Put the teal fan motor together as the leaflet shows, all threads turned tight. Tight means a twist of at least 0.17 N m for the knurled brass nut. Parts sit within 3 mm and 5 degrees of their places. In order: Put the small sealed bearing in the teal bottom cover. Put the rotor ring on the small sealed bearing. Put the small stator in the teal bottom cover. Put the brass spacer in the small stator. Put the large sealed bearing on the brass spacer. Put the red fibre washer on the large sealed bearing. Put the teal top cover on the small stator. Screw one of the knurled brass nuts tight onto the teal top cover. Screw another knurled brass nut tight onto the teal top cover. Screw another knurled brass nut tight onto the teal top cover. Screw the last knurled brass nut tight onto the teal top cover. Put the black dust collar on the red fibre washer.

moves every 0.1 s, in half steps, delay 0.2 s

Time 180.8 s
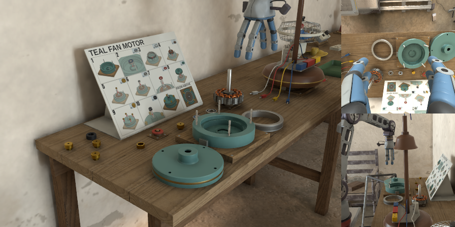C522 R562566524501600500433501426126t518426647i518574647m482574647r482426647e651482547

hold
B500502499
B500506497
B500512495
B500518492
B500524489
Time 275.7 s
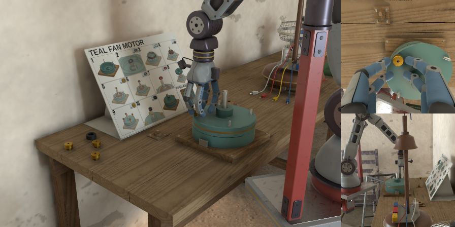C522 R521608510500600500557500582029t518477647i518523647m482519646r482481646e575481466

R498500520499380499500r500499500
R493500519501380499500
R491500516501380499500
R488500513500380500500
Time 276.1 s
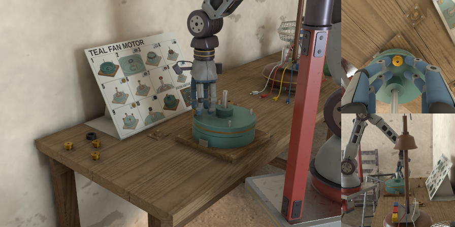C522 R522608514500600500473500596029t518478647i518523647m482522646r482478647e574481468

R485500510500380500500
R483500506500380500500
R482500502501380499500
R482500499501380499500
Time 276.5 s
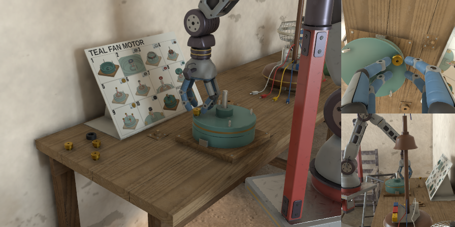C522 R519607517500600500409500541029t518478647i518523647m482522646r482478646e573482470

R481500493500380500500
R484500491500380500500
R487500488500380500500
R490500485500380500500
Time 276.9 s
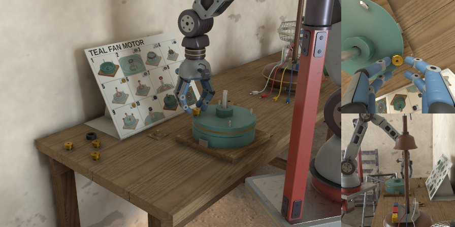C522 R516608516500600500410500456029t518478647i518523647m482522646r482478646e570483470

R492500485500382500500
R497500483501382499500
R501500482501380499500
R504500481500380500500
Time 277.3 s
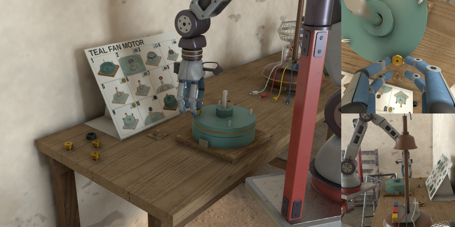C522 R513607513500600500476500403029t518478647i518523647m482522646r482478646e570483469

R507500484500388500500
R507500490500428500500
hold
hold
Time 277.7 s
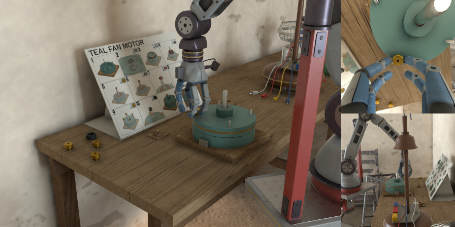C522 R514608510500600500558500418029t518478647i518523647m482522646r482478646e571482467

hold
R499504501500506500500t500504499i500495499m500497500r500503500
R499506501500512500500t500506499i500494499m500496500r500505500
R497504503500516500500t500505500i500494500m500496500
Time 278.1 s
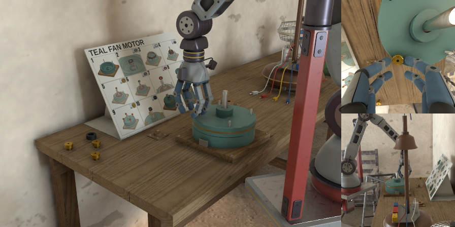C522 R514608509500600500567500425028t518478647i518523647m482522646r482478646e571482467

R499502504500522500500t500499500i500500501m500496500r500505500
R497502509500558500500i500501500m500496500r500504500
R495500514500598500500t500504499i500493498m500496499r500505499
R495500517499618501500t500514495i500480492m500485493r500515493
